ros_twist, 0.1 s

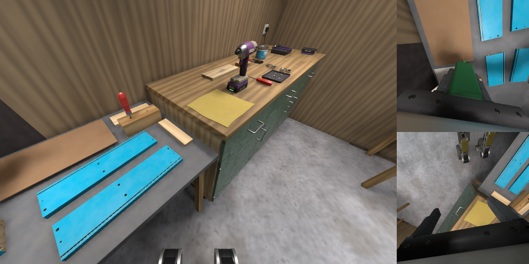R 348 -206 488, 0 0 -100, 0 100 0, 110. L 335 640 261, 0 1 -100, -92 -38 0, 42. Base. Head 0 44. Camera 123 0 463, 72 0 -70, 0 -100 0

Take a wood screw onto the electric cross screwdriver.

right_twist: {linear: {x: 0.000, y: 0.000, z: 0.000}, angular: {x: 0.00, y: 0.00, z: 0.00}}
right_gripper: {position: 0.110}
left_twist: {linear: {x: -0.295, y: 0.240, z: -0.106}, angular: {x: 0.01, y: 0.01, z: -0.22}}
left_gripper: {position: 0.032}
cmd_vel: {linear: {x: 0.000, y: 0.000}, angular: {z: 0.00}}
head: {pan: 0.00, tilt: 0.00}
